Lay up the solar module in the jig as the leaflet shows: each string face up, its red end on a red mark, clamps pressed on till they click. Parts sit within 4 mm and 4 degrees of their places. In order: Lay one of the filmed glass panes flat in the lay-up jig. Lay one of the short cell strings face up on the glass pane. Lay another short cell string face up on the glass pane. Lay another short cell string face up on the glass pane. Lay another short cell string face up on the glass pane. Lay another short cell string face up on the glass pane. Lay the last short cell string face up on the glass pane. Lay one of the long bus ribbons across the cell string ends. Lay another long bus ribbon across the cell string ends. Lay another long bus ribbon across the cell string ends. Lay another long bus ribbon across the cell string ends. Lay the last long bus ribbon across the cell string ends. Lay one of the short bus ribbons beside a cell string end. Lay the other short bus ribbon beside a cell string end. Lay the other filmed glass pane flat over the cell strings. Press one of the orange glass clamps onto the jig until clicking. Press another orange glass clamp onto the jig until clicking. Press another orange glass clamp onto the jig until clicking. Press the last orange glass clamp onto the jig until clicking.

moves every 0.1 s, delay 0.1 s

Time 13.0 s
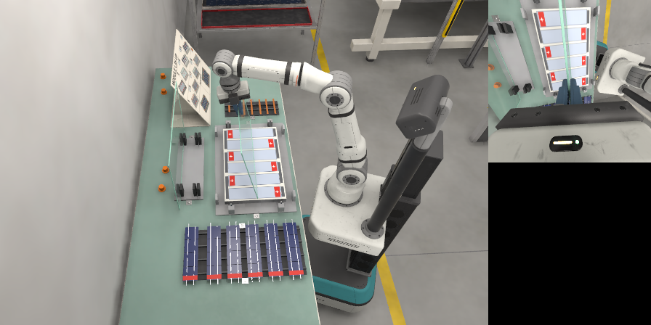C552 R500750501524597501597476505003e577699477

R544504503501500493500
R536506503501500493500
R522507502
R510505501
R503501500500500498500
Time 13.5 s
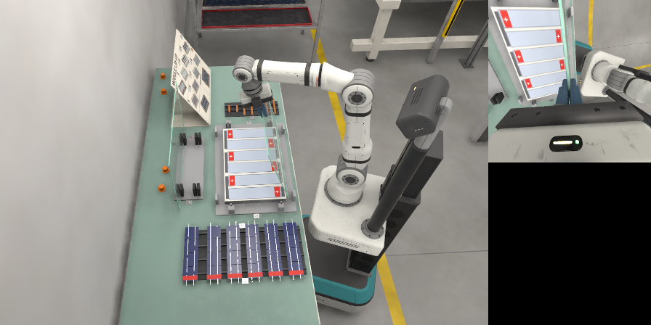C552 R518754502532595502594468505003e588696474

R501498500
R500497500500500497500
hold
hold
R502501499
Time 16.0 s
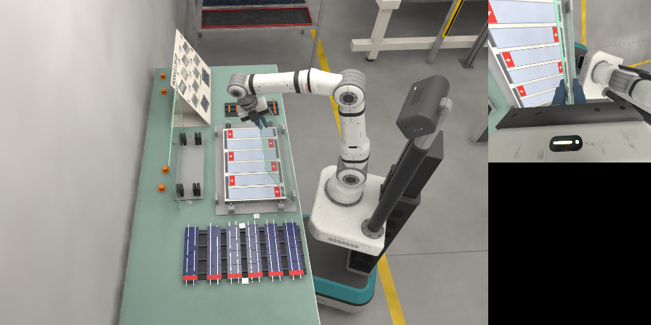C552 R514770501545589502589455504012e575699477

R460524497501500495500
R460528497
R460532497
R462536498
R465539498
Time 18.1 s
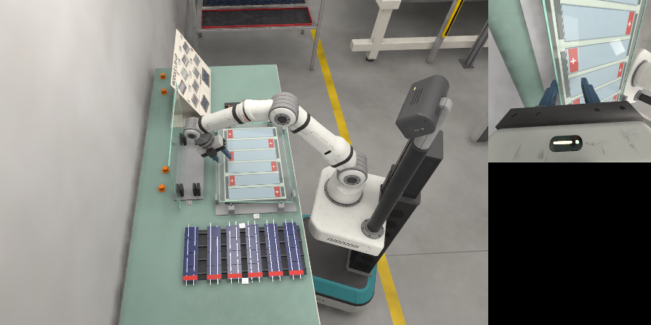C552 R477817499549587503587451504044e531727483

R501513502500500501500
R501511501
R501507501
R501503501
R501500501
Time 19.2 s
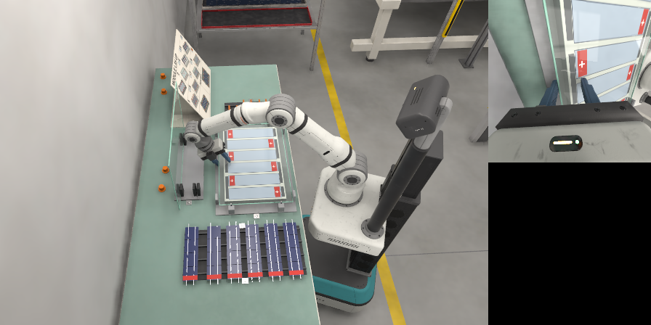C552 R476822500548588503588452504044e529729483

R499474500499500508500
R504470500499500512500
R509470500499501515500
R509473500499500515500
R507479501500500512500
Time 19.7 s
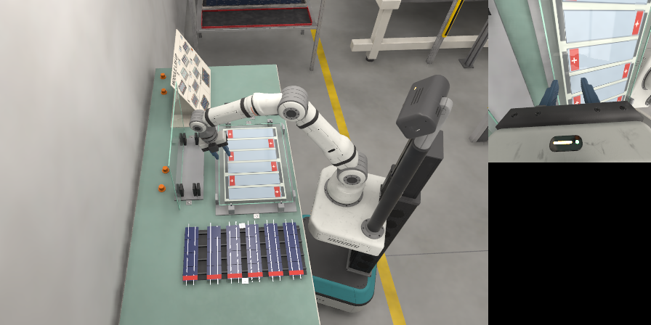C552 R477809500530596501595470504043e545715482

R505487500500500508500
R502494500
hold
hold
hold
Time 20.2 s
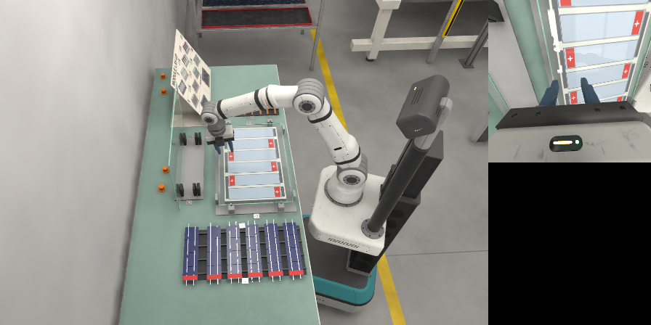C552 R478804500520598501598480504043e550711481

R500500500500500501500
R500499500
Re502505500
R500500500
hold
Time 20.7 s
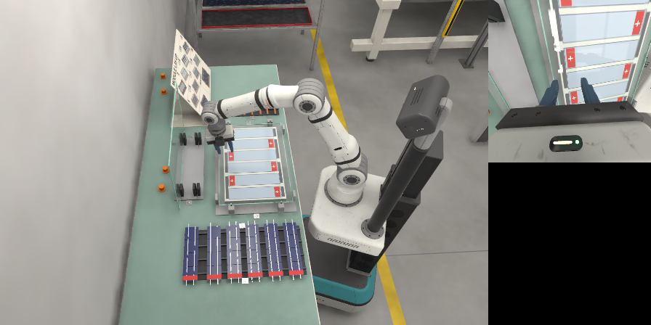C552 R478804500519598501598481504043e551711481

hold
hold
R504501495500500500516
R509501487
R517502475500500501500
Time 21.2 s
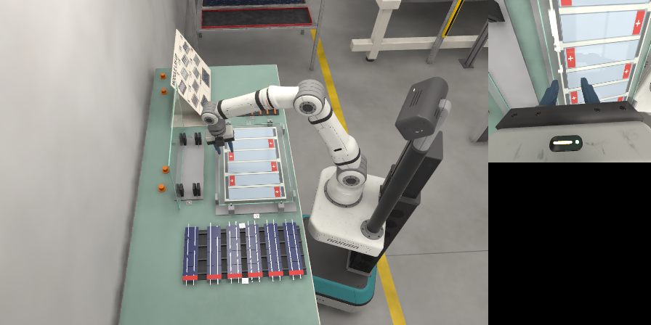C552 R479805499519598501598481504047e552711480

R524503465500500502500
R528504458500500502500
R530504455499500502500
R530505454499500503500
R530504454
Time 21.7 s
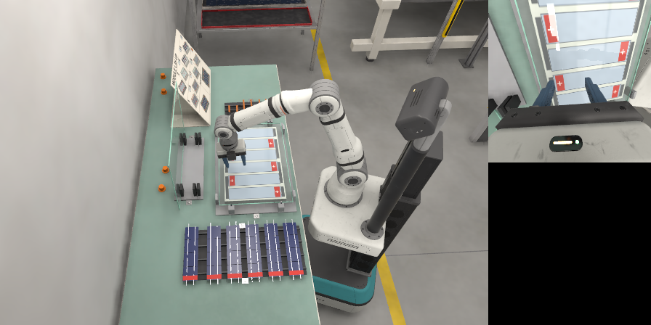C552 R492807479516599501599484504059e566704471

R530504454500500502500
R530505455499500502500
R531504455499500502500
R531504454499500502500
R530504454499500503500
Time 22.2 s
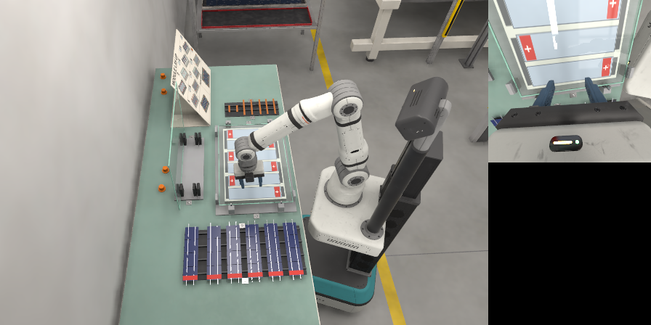C552 R508809454511599501599489504059e579699465

R530505454
R530504454499500502500
R530505454500500502500
R530505454499500502500
R530505454499500502500
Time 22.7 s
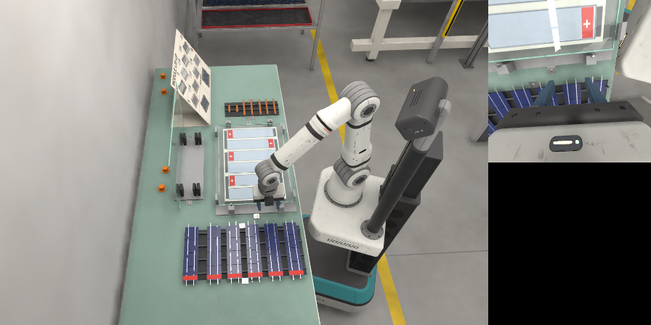C552 R524812430506600501600494505059e588698461

R530505454499500502500
R530506455499500502500
R528511457499500502500
R524516462499500502500
R518516471
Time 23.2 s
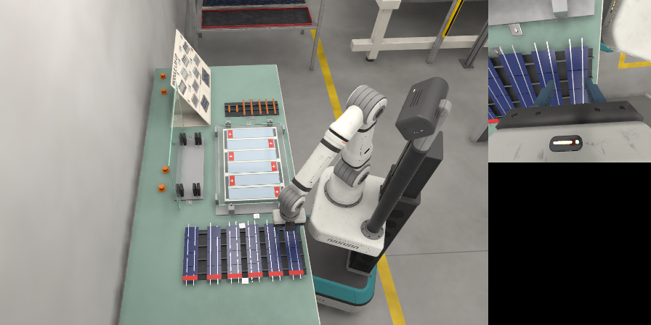C552 R539816407501600501600498505059e589698455

R511512482
R505506491499501500500
hold
R500500500500500500500
hold
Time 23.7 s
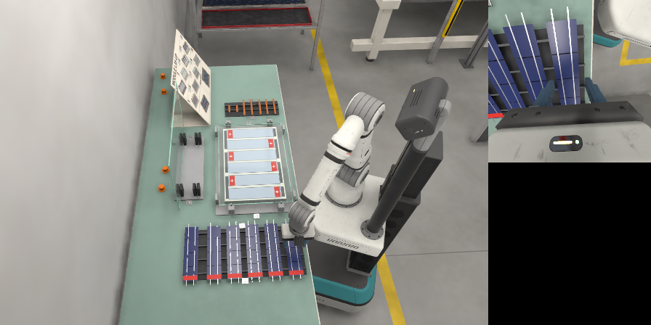C552 R543821401501600500600499504059e588699452

R500501500
R499504500
R498508500500500501500
R497514500500499501500
R498517500
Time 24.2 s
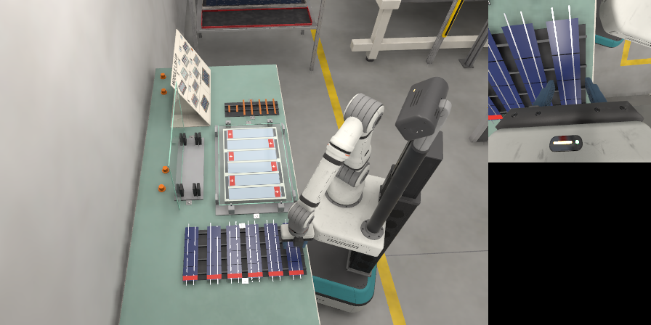C552 R543824401500600500600500505059e586700450

R498514500
R499508499
R500503500
hold
hold
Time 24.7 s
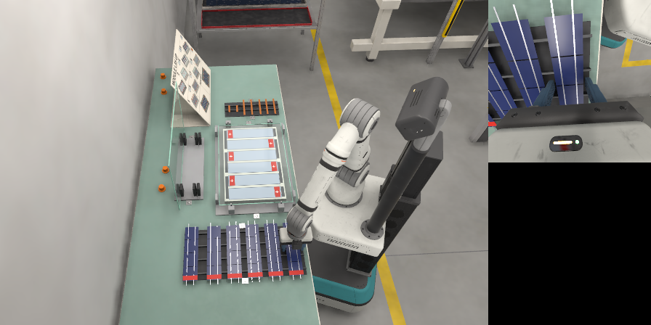C552 R542828401500600500600500505059e584701447

R500499500500500501489
hold
R500500500500500500500
hold
hold
R500500500500500500496
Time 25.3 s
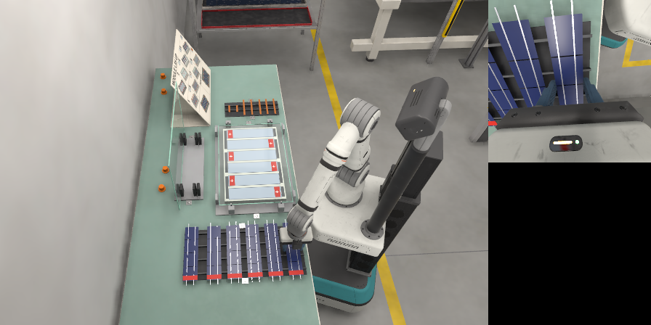C552 R542828401499600500600501505051e584701447

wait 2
R500495500500499500500
R499489502500498500500
R497481505500494500500
R495475508500489500500
R493475512500484500500
R491479517500481500500
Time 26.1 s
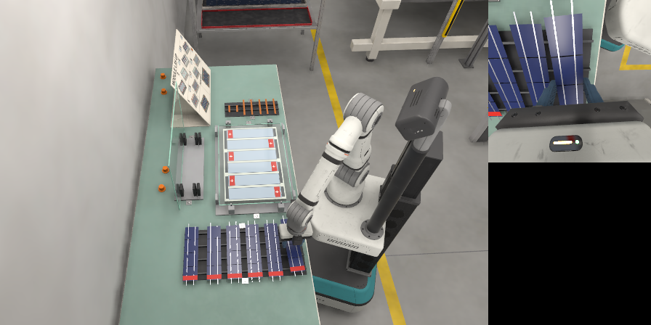C552 R541819403499600500599501517051e589699454

R488487521500481500500
R485494524500481500500
R484498526501481500500
R484500527501481500500
R484500528501481500500
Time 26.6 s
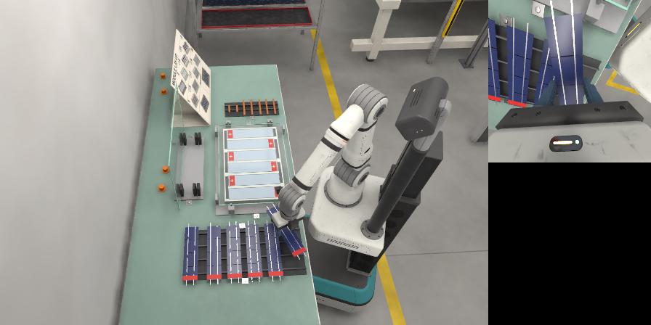C552 R534815415500600500587501550051e591698460

R484500528500481501500
R484500527500480501500
R484500527500480500500
R483501527501481500500
R483501528501481501500
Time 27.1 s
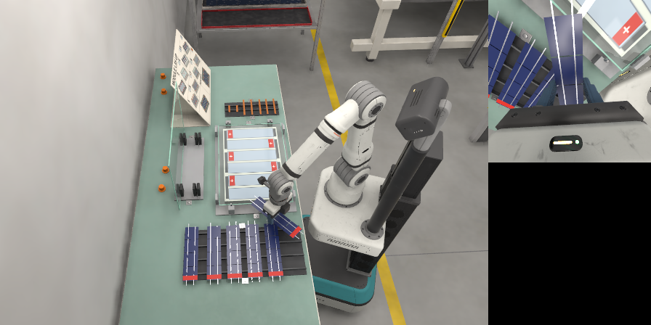C552 R525815429500600499564501577051e589698463

R484500528500481501500
R484500527500481500500
R484500527501481500500
R484501527501481500500
R484500528500481501500
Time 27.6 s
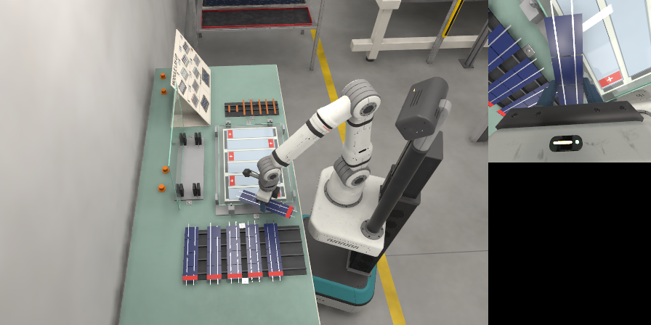C552 R517815444500600499533501594051e586698465

R484500527500481501500
R485500526501481500500
R486501525501482500500
R488501519500486500500
R492500513500491501500
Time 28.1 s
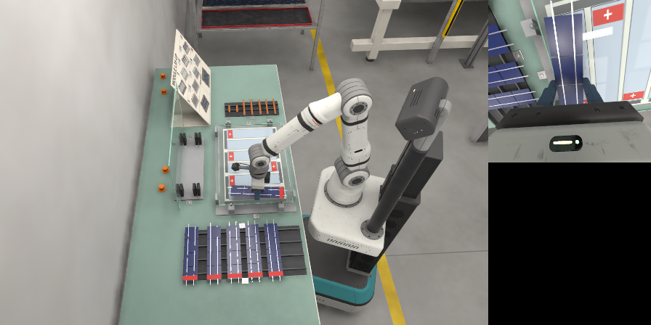C552 R509815458500600499500501600051e581699467

R497500506
hold
hold
hold
R501503500500500501500
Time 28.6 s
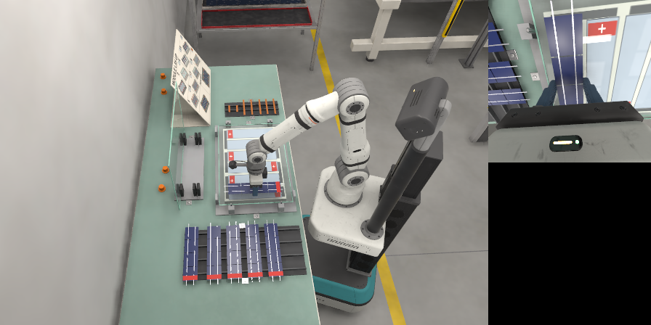C552 R508816460499600499495501600051e580699467

R501508500501500502500
R502512500501500503500
R501514500501500503500
R501511500500500503500
R500507500
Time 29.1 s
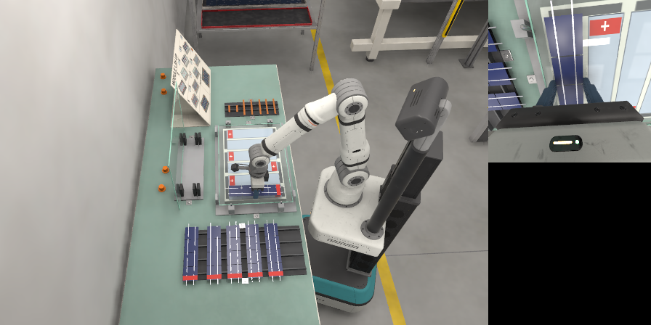C552 R508821460495600500495499600051e579699467

hold
R500500500500500500514
R500500500500500500504
hold
hold
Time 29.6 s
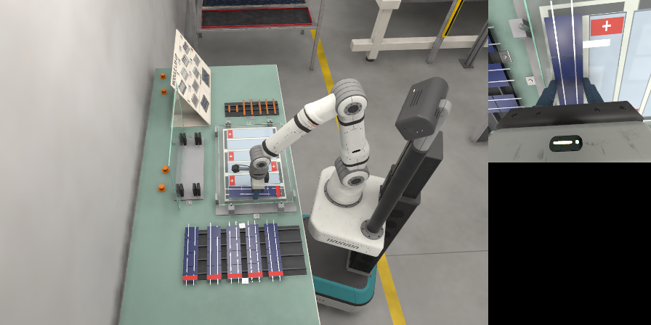C552 R508822460494600500495500600056e579699467

hold
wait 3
R501495499500501500500
R502491497500503499505
R503486492500507499500
R504484486500512499500
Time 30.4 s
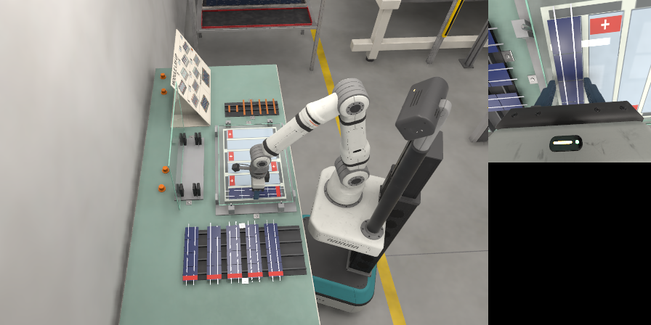C552 R509819458495600500500500600059e581699467

R505486480499516500500
R506490477499518500500
R507496475499519499500
R507499473499519499500
R508500472499519499500
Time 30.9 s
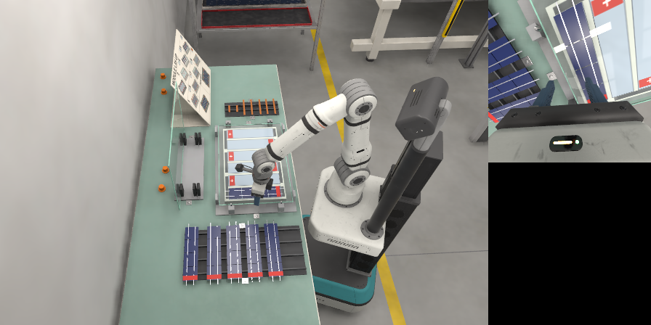C552 R512814446496600501532501595060e585698465

R508500473499519499500
R508500473499519499500
R507500473499519499500
R507500473499519499500
R507500473499519499500
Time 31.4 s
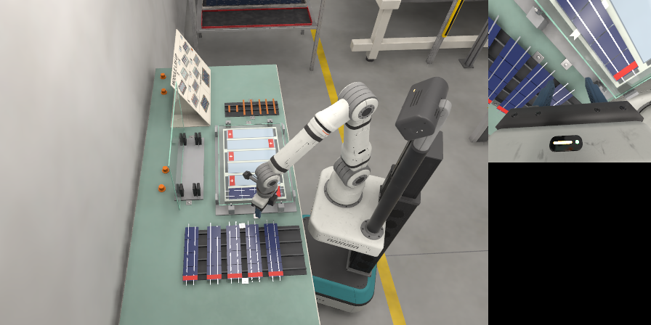C552 R516814432498600501563501578060e584699461

R508500472499519499500
R508500472499519499500
R507500473499519499500
R507500473499519499500
R508500473499519499500
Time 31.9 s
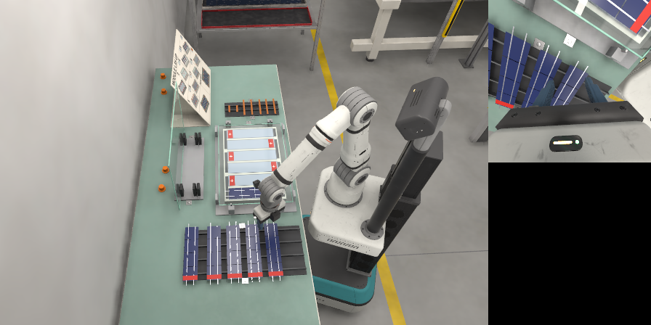C552 R519814419499600501584500555060e583699457

R508500473499519500500
R507503474499519500500
R507508475499519499500
R506511477500519499500
R505513480500517499500
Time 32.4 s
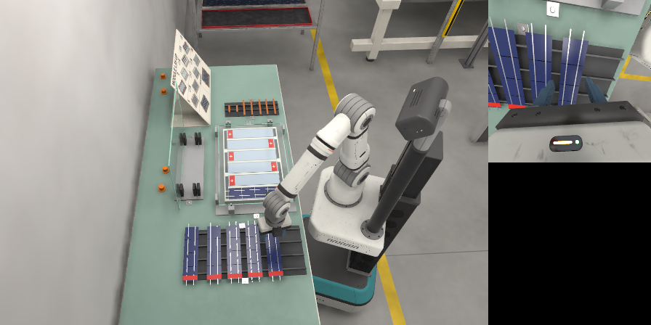C552 R523817404500600500598500519060e580701450

R504511485500513499500
R503508490499509500500
hold
R501500499500501500500
R500500500
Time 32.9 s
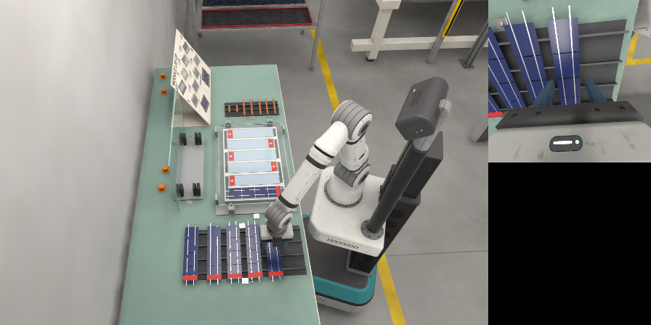C552 R525821399500600500600500505060e578703446

hold
hold
R500504500
R499508500
R498514501
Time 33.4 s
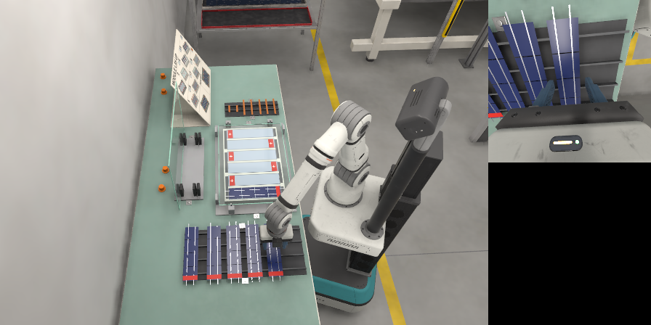C552 R524822399501600500600499505060e577703446

R498516501500500501500
R499513501
R500508500
hold
hold
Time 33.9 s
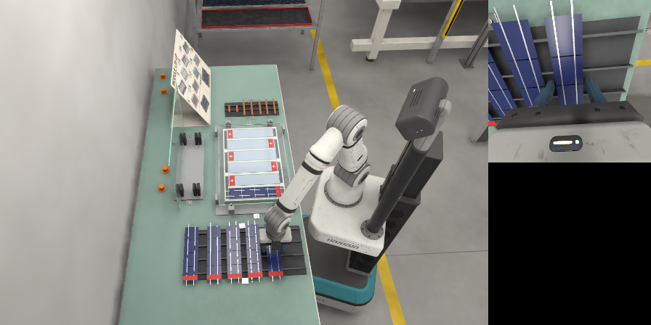C552 R524828400500600500600500505060e574705443

R500500500500500500488
hold
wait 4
R500499500500500500496
hold
hold
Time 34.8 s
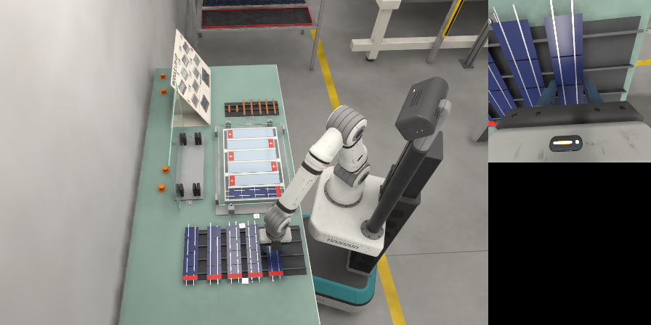C552 R524828400500600500600500505051e574705443

hold
R500495501
R499488502500498500500
R498478507500493500500
R498472514500489500500
R496473522500485500500
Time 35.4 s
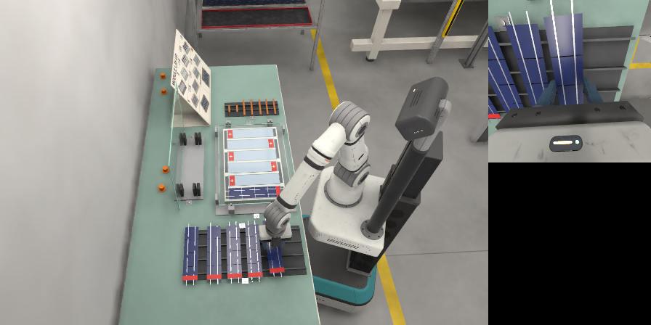C552 R523820403500600500599500514051e578702448

R494480530500482500500
R492490536500481500500
R492497541501481500500
R492500542501481500500
R492500542501481500500
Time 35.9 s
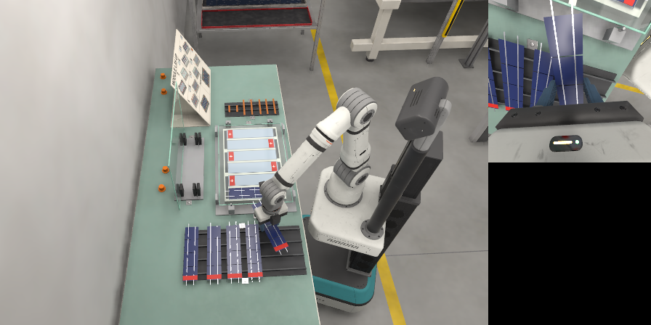C552 R520815421500600500589500546051e583699458

R492500543500481500500
R491500543500480501500
R491500542501480501500
R492501542501481500500
R492501542501481500500
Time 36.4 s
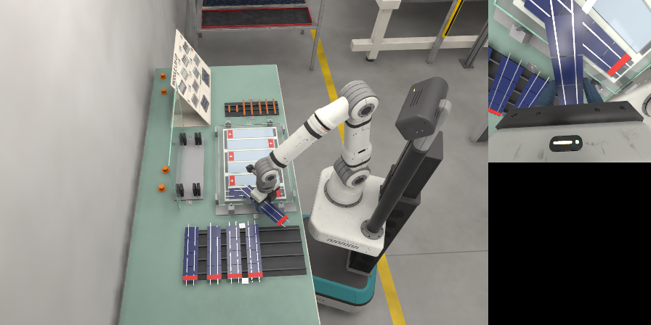C552 R516815444500600499567500574051e585698464

R491500543501481500500
R491500543501480501500
R491501543501480501500
R491501542501481500500
R491500542501481500500
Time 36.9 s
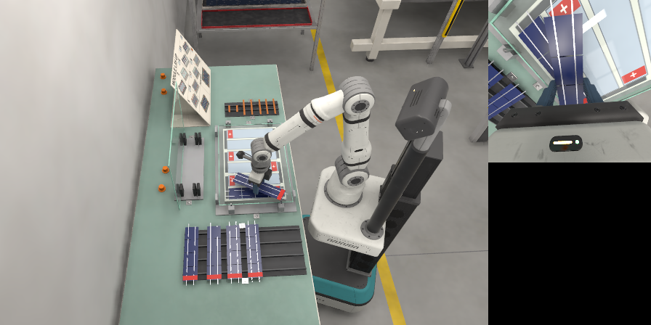C552 R512815466500600500537500593051e584698469

R491500543500481500500
R492500543500481500500
R491501541501481501500
R492501538501482501500
R494500530501486500500
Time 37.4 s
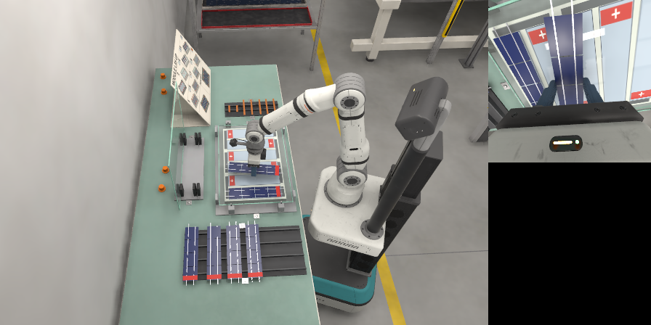C552 R507815488500600499503501600051e579699474

R496500520501491500500
R498500509
hold
R500500500500500500500
R500500500
hold
R500500500
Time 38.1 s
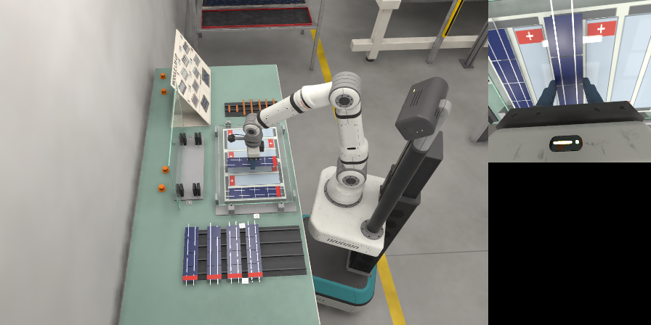C552 R506815493500600500495500600051e578700476

R500503500500500501500
R501508499500500503500
R502512499500500504500
R502514500500500504500
R501511500
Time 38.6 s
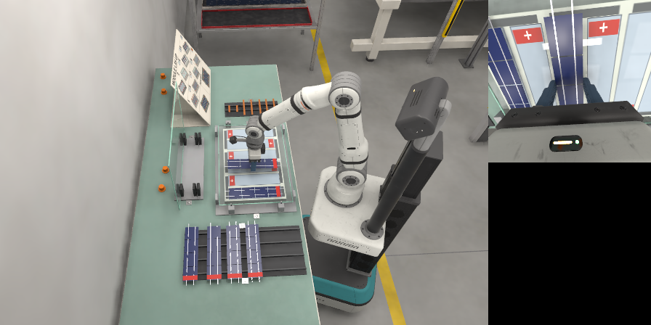C552 R507820493495600500495500600051e577700476

R501507500
hold
R500501500500500500515
R500500500500500500504
hold
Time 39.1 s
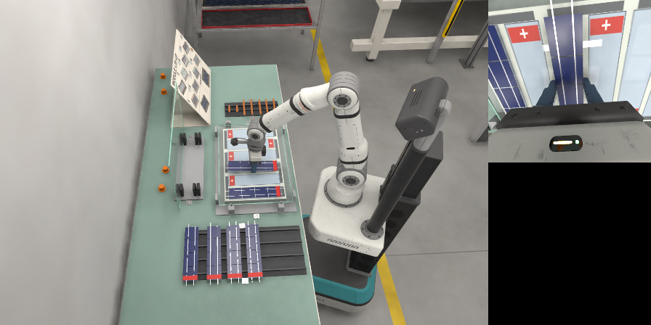C552 R507822493495600500495500600058e576700476

hold
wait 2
R500495498500501500500
R500490495500503500505
R500484487500507500500
R501483478499512500500
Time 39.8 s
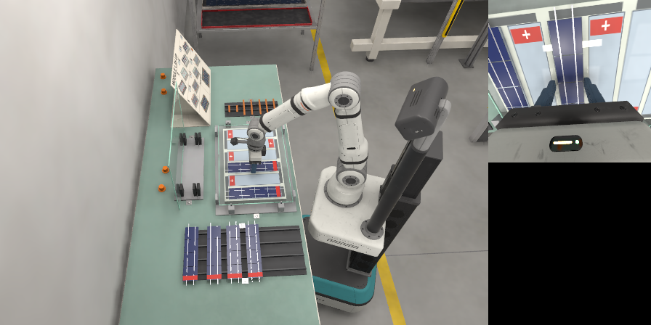C552 R507819491495600500498500600055e579699475

R500486468499516499500
R500492462499518499500
R500497459499519499500
R501500459499519499500
R500500458499519499500
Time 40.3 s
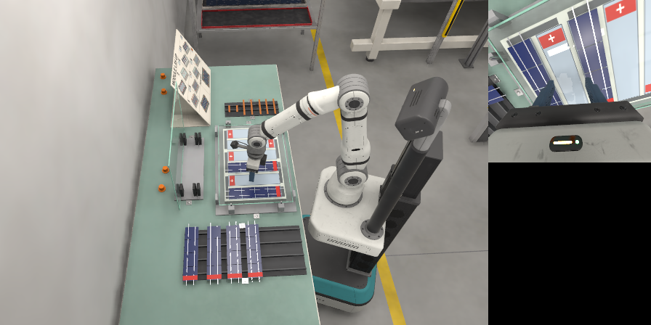C552 R507814473496600501529501596060e582699470

R500500458499519499500
R500500458499519499500
R500500458499519499500
R500500458499519500500
R500500458498519500500
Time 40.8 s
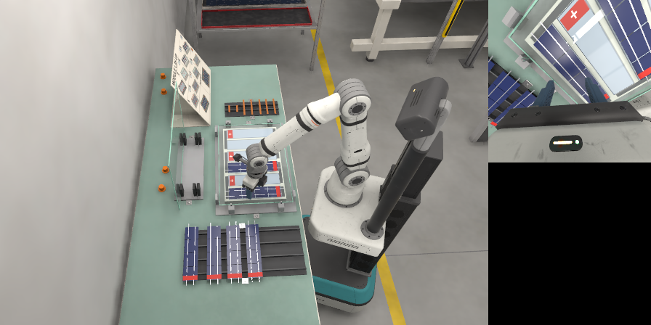C552 R507814451497600502560500580060e580699464

R501500458498519499500
R500500458499519499500
R500501458499519499500
R500500459499519499500
R500500459499519499500
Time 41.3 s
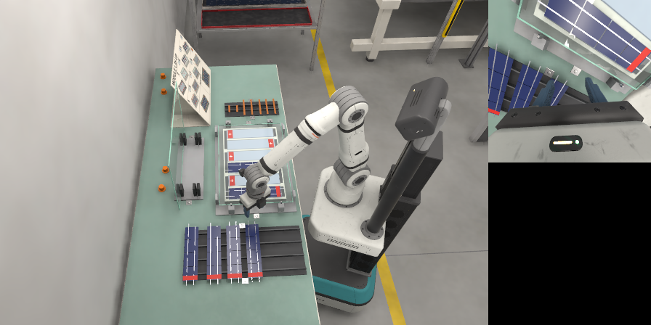C552 R507814429499600501584501555060e576701457

R500500458499519499500
R500502458499520500500
R500504460499520500500
R500510463499518499500
R500514467499517499500
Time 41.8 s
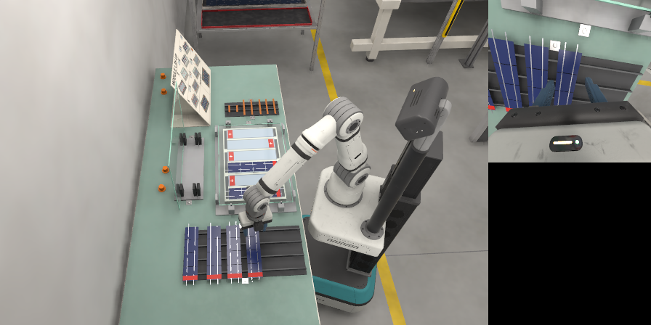C552 R506815408500600501598500522060e570705447

R500513475499513500500
R500509484499509500500
R500505493
hold
hold
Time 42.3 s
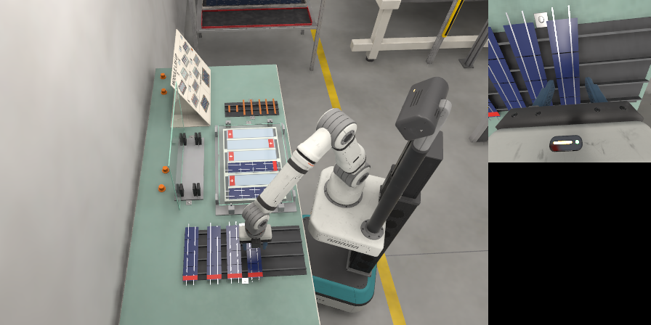C552 R506821398500600500600500505060e567708442

hold
hold
R500504501
R499508501
R498514501501501501500
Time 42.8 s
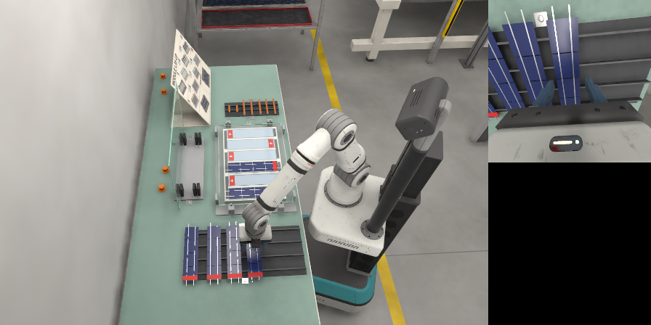C552 R506822399500600499600500505060e566708442

R498516501
R499513501
R499507501
R500503500
hold
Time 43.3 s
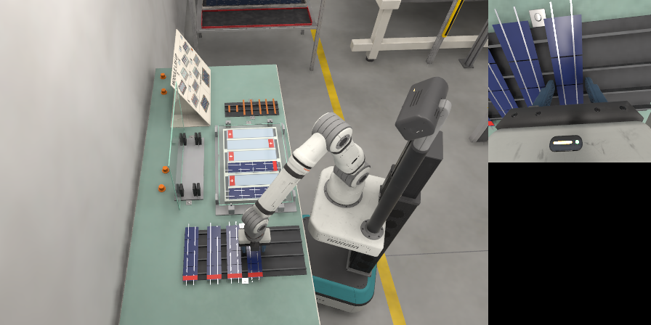C552 R505828399500600500600500504060e563710440

hold
R500500500500500500488
hold
hold
hold
hold
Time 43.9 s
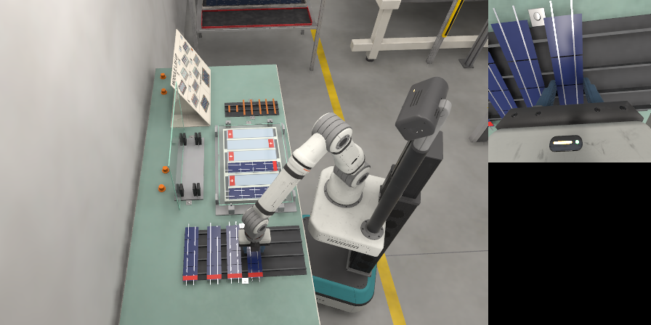C552 R505828399500600500600500504051e563710440

R500500500500500500496
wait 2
R500494501500499500500
R500486504500497500500
R500475512500493500500
R499469521500489500500
R499473534500485500500
R499483545500482500500
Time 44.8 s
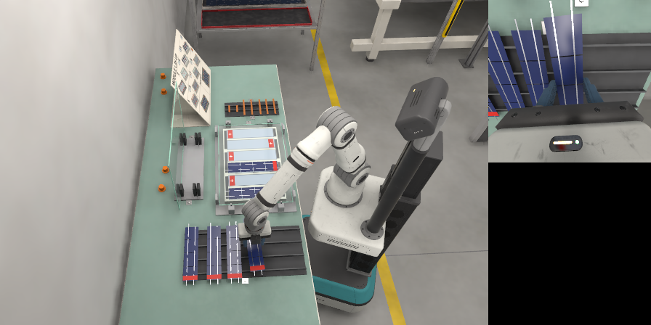C552 R505819403499600500599501514051e568706445

R499492552500481500500
R499498556501481500500
R500500557501481500500
R500501557501480500500
R499500557501480500500
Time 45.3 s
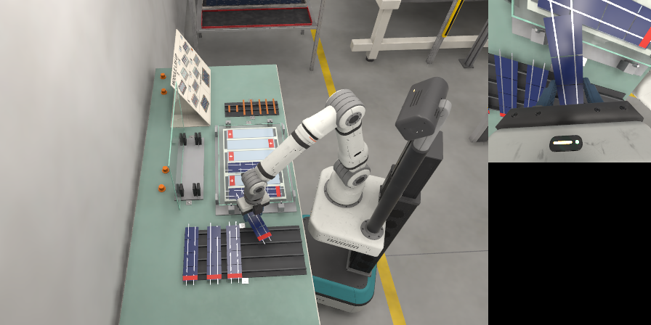C552 R505814433500600499587501549051e576701460

R498501557501481500500
R499501558501481500500
R499501558501481500500
R499500557501481500500
R499500557501481500500
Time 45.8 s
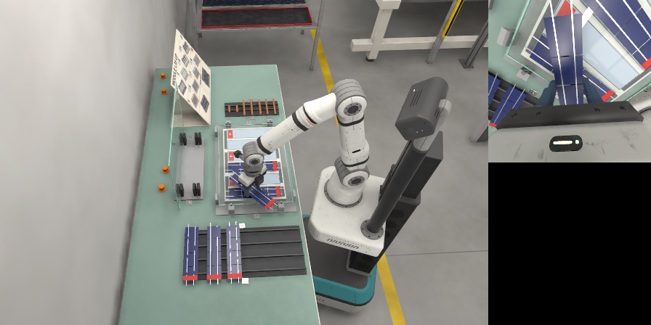C552 R505815463500600499564501576051e578700469

R499500558501481500500
R499501558501480500500
R499501558501480500500
R499501558501481501500
R499501558501481501500
